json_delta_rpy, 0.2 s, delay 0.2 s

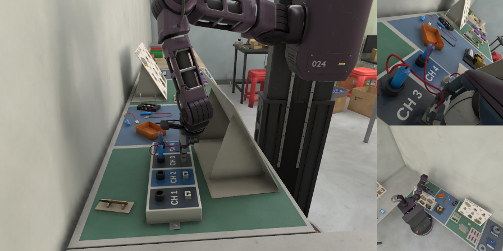R 217 -410 61, 1 -8 -100, -99 -16 0, 1, tips 16 30 104, 18 49 105, 6 38 53, -8 36 48, -18 35 43. Base. Camera 897 -346 460, -91 -7 -41, -7 100 0

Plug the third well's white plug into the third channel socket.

{"arm": {"position": {"x": 0.1, "y": 1.2, "z": -0.2}, "rotation": {"roll": 0.0, "pitch": 0.3, "yaw": 3.2}, "grip": 0.00}}
